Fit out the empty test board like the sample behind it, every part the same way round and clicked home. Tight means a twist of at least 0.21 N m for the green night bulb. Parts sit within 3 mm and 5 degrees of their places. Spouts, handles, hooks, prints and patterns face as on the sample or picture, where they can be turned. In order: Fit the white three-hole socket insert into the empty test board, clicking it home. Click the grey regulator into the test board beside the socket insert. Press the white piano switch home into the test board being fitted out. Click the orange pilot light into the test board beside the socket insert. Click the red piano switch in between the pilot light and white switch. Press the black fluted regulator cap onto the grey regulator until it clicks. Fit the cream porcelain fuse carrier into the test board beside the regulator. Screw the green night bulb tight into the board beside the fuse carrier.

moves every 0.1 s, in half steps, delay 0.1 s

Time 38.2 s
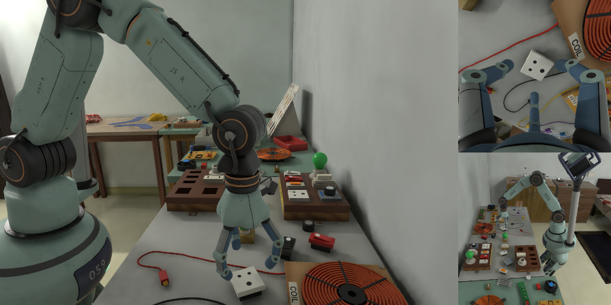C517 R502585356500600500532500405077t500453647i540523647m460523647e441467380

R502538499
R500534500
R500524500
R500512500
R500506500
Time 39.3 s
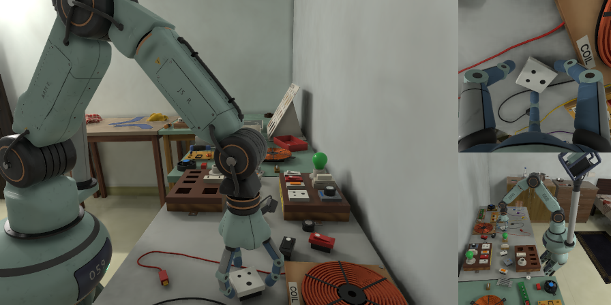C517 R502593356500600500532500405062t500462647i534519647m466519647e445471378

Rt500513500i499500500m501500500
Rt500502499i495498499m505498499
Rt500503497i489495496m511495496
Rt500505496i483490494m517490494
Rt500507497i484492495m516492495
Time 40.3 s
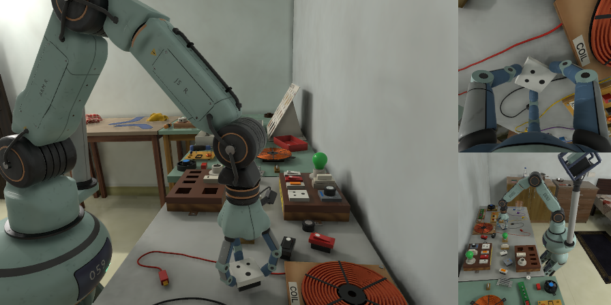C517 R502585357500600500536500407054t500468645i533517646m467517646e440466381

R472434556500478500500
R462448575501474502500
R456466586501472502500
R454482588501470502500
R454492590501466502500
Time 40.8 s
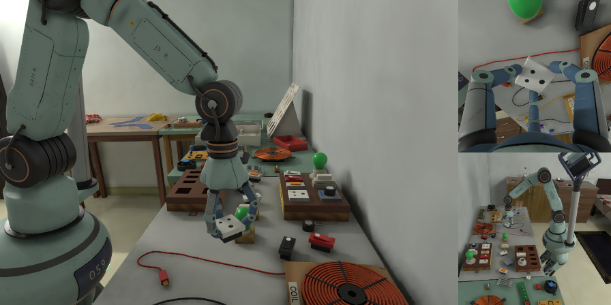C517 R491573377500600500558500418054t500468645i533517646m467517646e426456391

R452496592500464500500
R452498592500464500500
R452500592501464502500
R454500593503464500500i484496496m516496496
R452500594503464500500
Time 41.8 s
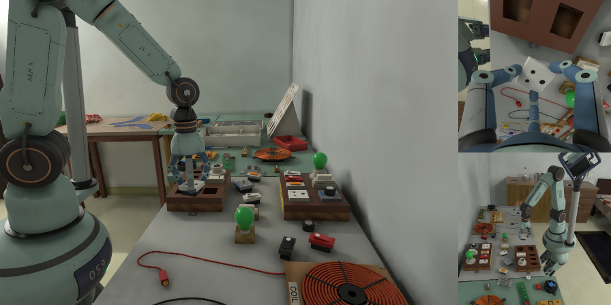C517 R464573431501600499597499474054t500468645i533517646m467517646e410450401

R457512588503476500500
R459520578503480503500
R470524560503486503500
R483524536501492502500
R493518514501496502500
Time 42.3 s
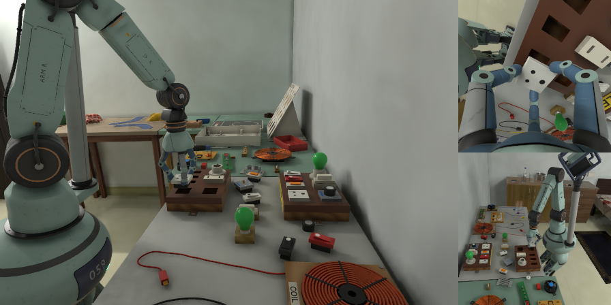C517 R457578447500600499599500489054t500468645i533517646m467517646e413452408

hold
hold
hold
hold
hold
R501508502500500497500
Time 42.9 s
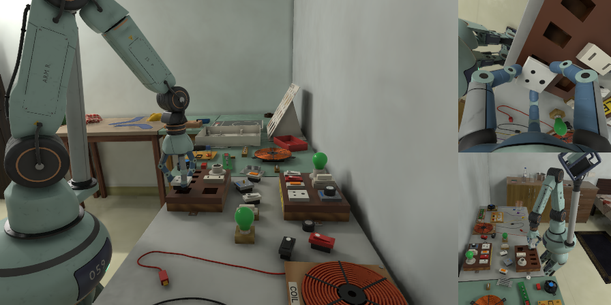C517 R457579447499600500599501489054t500468645i533517646m467517646e414452408

R504516502500498494500
R503518500
R500516500499500498500t500506499i483496496m517496496
R500516500
R500518500
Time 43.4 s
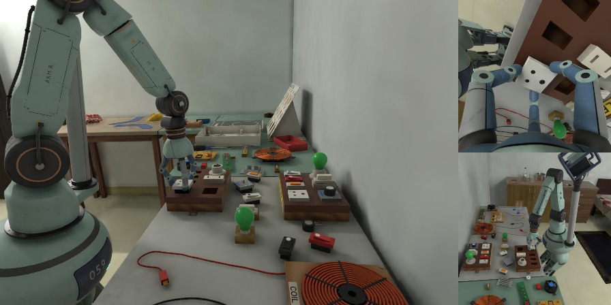C517 R457583447502600500599498490054t500469645i533518646m467518646e417453410

R500516500m517495495
R500510500i483495495
R500504500
R502502499t500505498
hold
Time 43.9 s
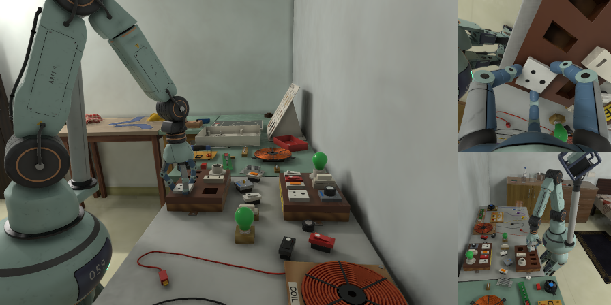C517 R457586447502600500599498490054t500469646i533518646m467518646e418454412

R500500500i483496495
Rt500504499i487496497m513496497
Rt500501500i496499499m504499499
Rt500499500i501500500m499501500
Rt500497500i503502500m497502500
Rt500495500i504503500m496502500
Rt500490501i506505500m494504500
Ri503503500m497503500
Ri501501500m499502500
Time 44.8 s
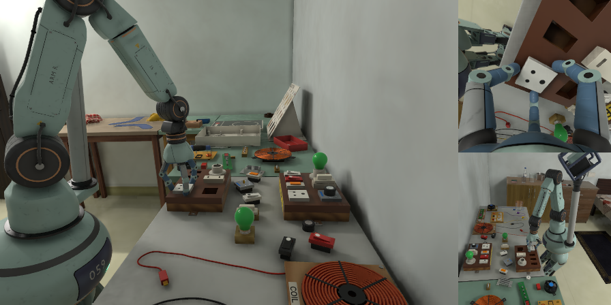C517 R457586447502600500599498490069t500460646i538521646m462521646e418454412

R500498500t500497500i499500500
R500488500
R500478500
R507480499
R520486499500500497500
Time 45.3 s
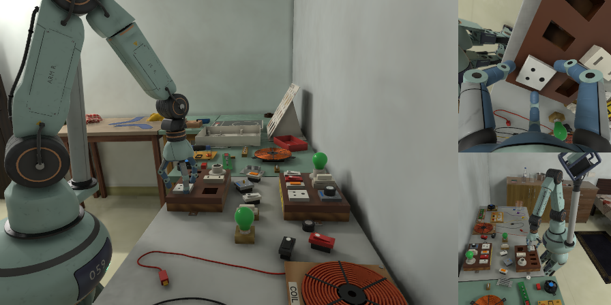C517 R457582447502600500599498490072t500456646i538522647m461522646e416453410

R533492498499500496500
R540496497499500496500
R540500494499500496500
R534504497499500496500
R518512500500500497500
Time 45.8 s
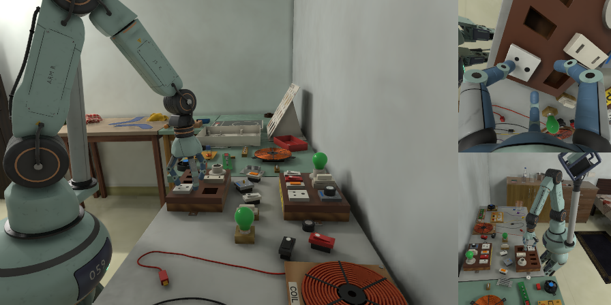C517 R467581446506600499599494490072t500456646i538522647m461522646e419454411

R506518500
R499518498
R499524498
R502526499
R502528499t500498502
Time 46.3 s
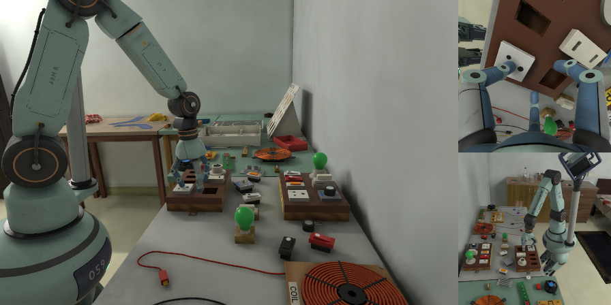C517 R468583446504600500599496490071t500458645i538522647m461522646e421455412

Rt500498503
hold
Rt500496504
Rt500495504
R504524499t500491504i503502500m498502500
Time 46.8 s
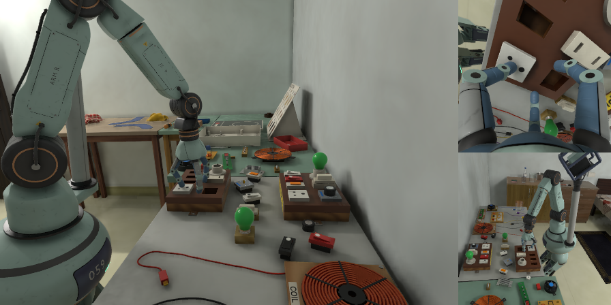C517 R467583446502600500599498490070t500459645i538522647m461522646e422455412

R503514497t500489504
R506500500496504490500t500488503m498501500
R520484511498512491500t500488502
R539472524500524494500
R563474538502544496500t500501499
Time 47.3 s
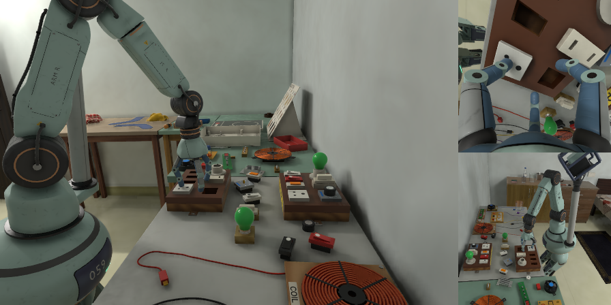C517 R471580448504600499599496484081t500447649i541524646m460523646e422456412

R578488547503558500500t500505498
R583498550503564503500t500506498
R579502548503568503500
R576506548503568500500
R578512547503564500500
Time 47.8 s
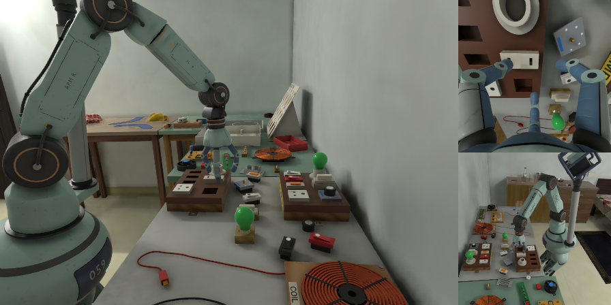C517 R494578461502600499569498428078t500453646i541524646m460523646e436465421

R569524543501556502500
R557534535501546502500
R534534521500528500500
R515528508502514499500
R504516502502506499500
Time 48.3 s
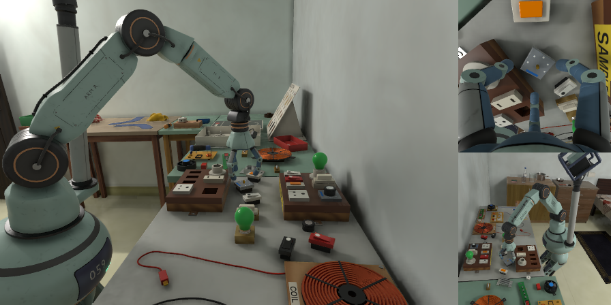C517 R507585469500600499540499408078t500453646i541524646m460523646e447476428

hold
hold
hold
hold
R503512500
R503526500
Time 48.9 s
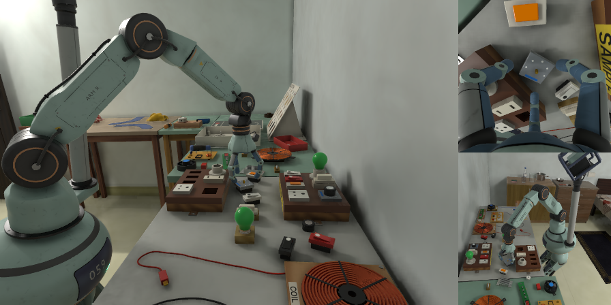C517 R507586469501600500539499408078t500453646i541524646m460523646e447477429

R503530500
R502528499
R500518500
R500510500
R500504500
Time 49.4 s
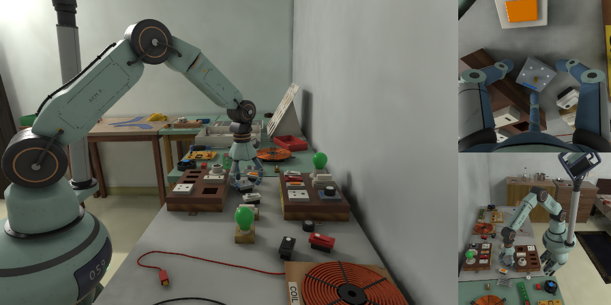C517 R507593469500600500539499408078t500453646i541524646m460523646e450480430

hold
hold
hold
Rt500512500i490494500m510494500
hold
Rt500512500i490494500m510494500
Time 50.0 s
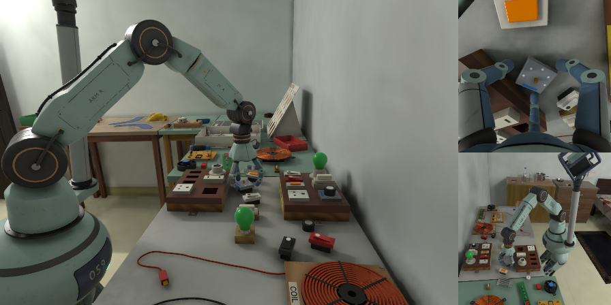C517 R507593469501600500539499408063t500462647i535520647m466520647e450480430

Rt500512500i496498500m504498500
Rt500501499i497499499m503499499
Rt500502498i491496497m509496497
Rt500506497i485492495m515492495
Rt500509497i484492495m515492495
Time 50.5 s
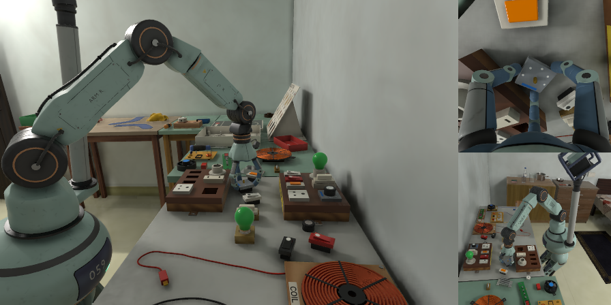C517 R507593469501600500539499408056t500467646i533517646m467517646e450480430

R500494500i485494496m515494496
R500484500t500508498
R497464500500504500500
R495444497500510500500
R485430486500518500500
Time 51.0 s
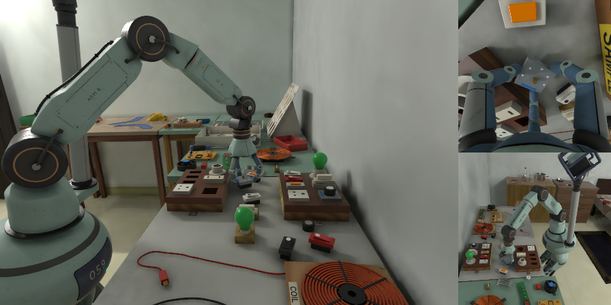C517 R507586469501600500535499407055t500467646i533518646m467517646e447476428

R468426472498524501500
R452438457498530501500
R439458445500532500500
R429480437501532502500
R426498437500532503500
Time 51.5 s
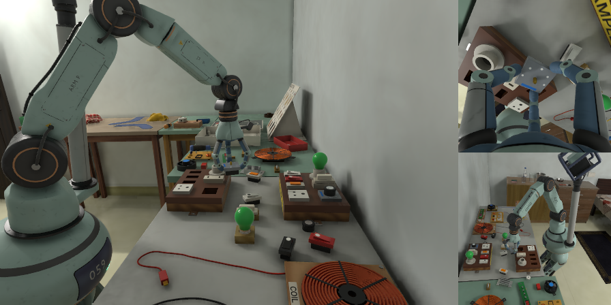C517 R493572456501600500509500400055t500467646i533518646m467517646e432462417

R433514441498530501500
R444526451498524501500
R461530465498516501500
R479528481498508501500
R493518495
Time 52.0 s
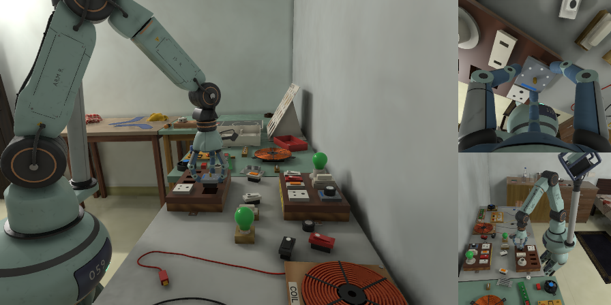C517 R480578445500600500490500401055t500467646i533518646m467517646e426457412

R500508500
R500502500500500500500
hold
hold
hold
R500508497
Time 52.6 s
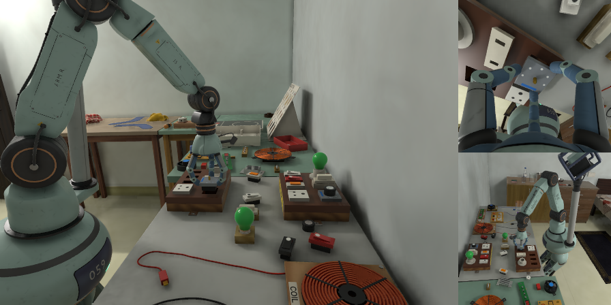C517 R479579445500600499490499401055t500467646i533518646m467517646e426458412

R499514496499500498500
R499516498
R500516500m516495496
R500516500
R500514500
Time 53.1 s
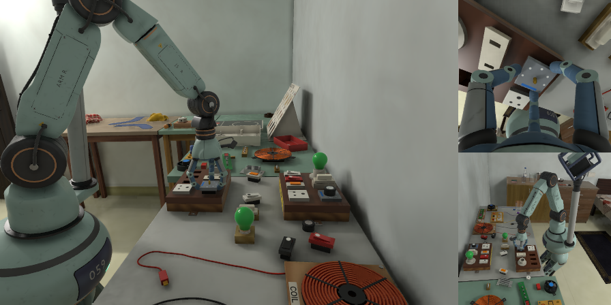C517 R479584445501600499490499401055t500468646i533518646m468517646e429459413

R500512500
R500508500
R500504500
hold
hold
Rt500505498i488496497m512496497
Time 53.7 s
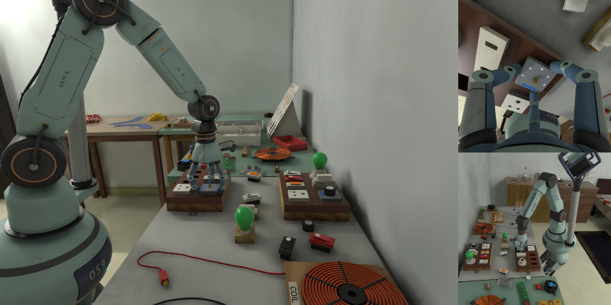C517 R479585445501600499490499401055t500468646i533518646m468518646e430460414

Rt500502499i496499499m504499499
Rt500499500i501500500m499501500
Rt500497500i503501500m497502500
Rt500495500i504502500m496502500
Rt500492500i504504500m495503500
Rt500493501i501503500m498502500
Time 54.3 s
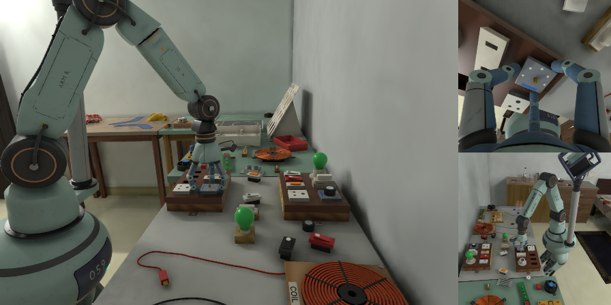C517 R479585445501600499490499401064t500463645i537519646m464520646e430460414

hold
R500498500
R500488500
R500478500
R500482500
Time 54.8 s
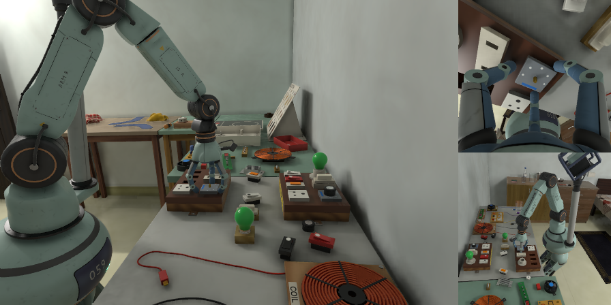C517 R479584445501600499490499401070t500457646i538522646m463521646e428459413

hold
hold
hold
R500500497t500512500i490494500m510495500
R499502496
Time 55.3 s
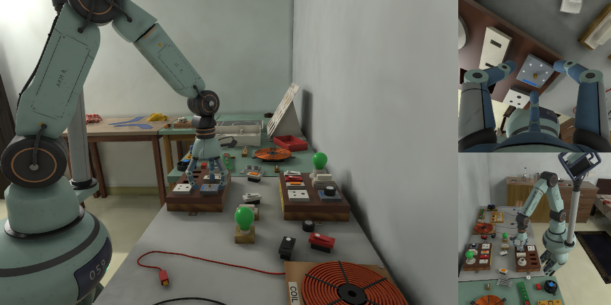C517 R479582444501600499490499401066t500460647i536521646m464520646e428458413

R500502497501500502500t500512500i490494500m510495500
R500502497t500505500i496498500m504498500
R500506497t500503500i497498500m503498500
R499512498t500501500i499500500m500499500
R500518500t500504499i495497499m505497499
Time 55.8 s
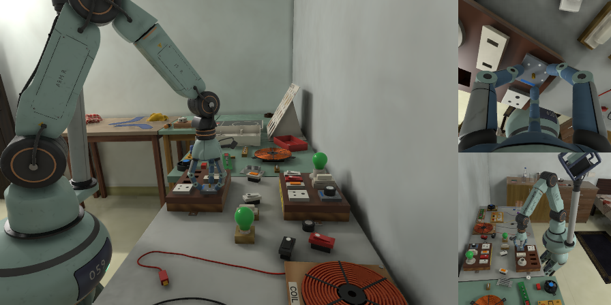C517 R479583444500600500490500401045t500471647i527515646m473515646e428458412

R500524500t500509497i489494497m511494497
R500526500t500512496i486493496m514493496
R500530500
Rt500510497
Ri498498500m503498500
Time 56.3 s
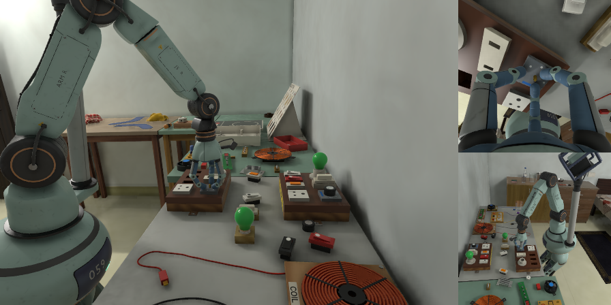C517 R479584445501600501490501401022t500476644i514509642m486509641e429459413

Rt500506499i501500501m499500501
Rt500504500i503501502m497501502
R498524491t500502501i506503503m494503503
R498526491t500501501i507504503m493504503
R498528491t500500501i508504503m492504503
Rm492505504
Rt500501501i507503503m493504503
Rt500505500i502501502m497501502
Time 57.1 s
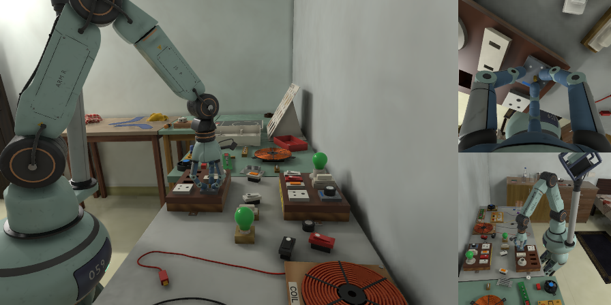C517 R479584445501600502490502401023t500475644i515509641m485509641e429459413

R499528493t500507499i500500501m500500501
R499526493
R499516493t500504500i503501502m497502502
R501502492494498502500t500497502i509505504m491505504
R509484492496484501500t500493503i513507505m487507505
R522470494497466500500t500494502i512507504m488507504
R534474497497448500500m493504502
R541488499498438501500i503502501
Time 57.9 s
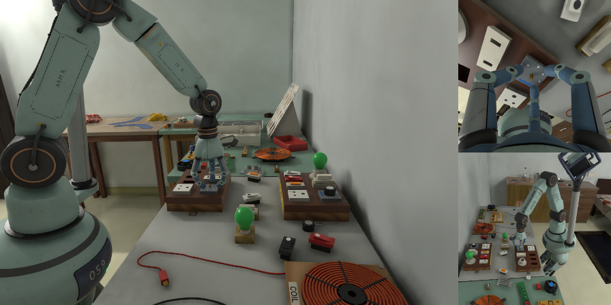C517 R484579443501600500514500401047t500468647i527516646m473516646e428459412

R543498500498434501500
R540500500500434500500
R534500500500434500500
R533500498500434500500
R533500498502434499500
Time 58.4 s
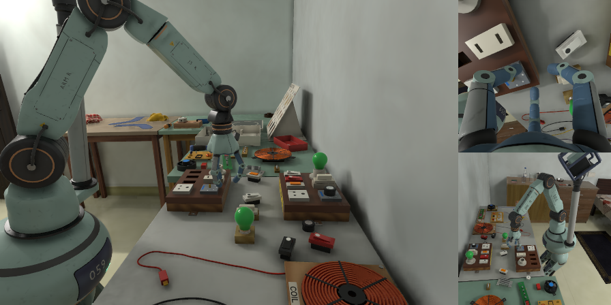C517 R493579443500600499565500424049t500468647i528516647m472516646e435462413

R534502500502434499500
R534504500500434500500
R534506500500434500500
R536510498500434500500
R536512498499434498500
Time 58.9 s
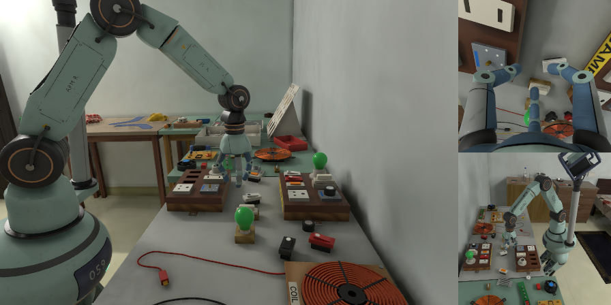C517 R504580443500600500598500483049t500468647i528516647m472516646e441467414

R533520498500438497500
R528526499502444499500
R520526499500458500500
R510522499500474500500
R503512500500488500500
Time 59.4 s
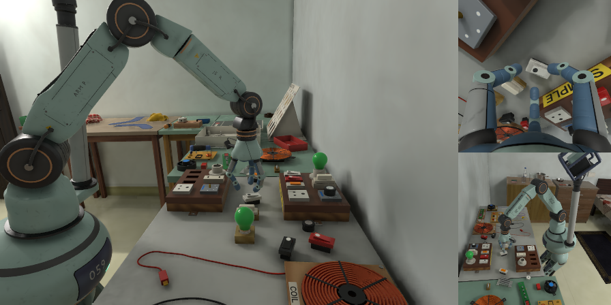C517 R510585442500600500597500526049t500468647i528516647m472516646e447472415

hold
hold
hold
hold
R499512498499498498500
R497524500
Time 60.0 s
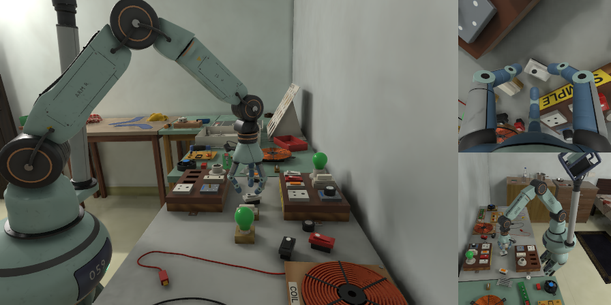C517 R510587442500600499596500529049t500468647i528516647m472516646e447472416

R498528501
R500526500
R499520498
R500510500
R500504500
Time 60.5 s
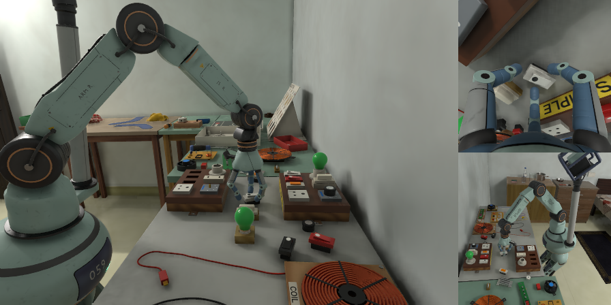C517 R510593442500600499596500530049t500468647i528516647m472516646e449475417

hold
hold
hold
Rt500512500i489494500m510494500
hold
Rt500512500i489494500m511494500
